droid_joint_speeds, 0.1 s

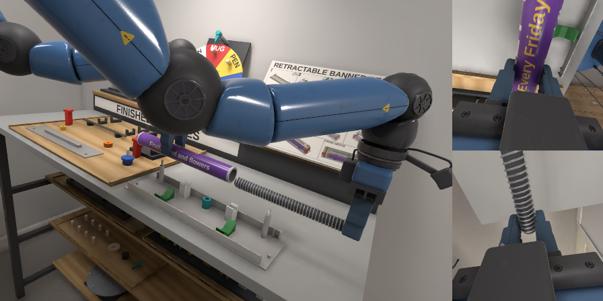R joints 42 40 61 0 -102 -131, 513 -606 1021, 0 0 -100, 100 -2 0, 24. L joints -41 41 62 0 -103 -50, 520 -169 1030, 0 0 -100, -100 2 0, 37. Torso joints 805. Base. Camera 44 -598 1258, 82 47 -32, 54 -83 15

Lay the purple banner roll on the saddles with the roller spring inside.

[-0.01, -0.01, 0.02, -0.01, -0.01, 0.01, 0.87, 0.01, -0.01, 0.01, 0.01, 0.00, -0.01, 0.72, 0.000, -0.102, -0.150, 0.00]
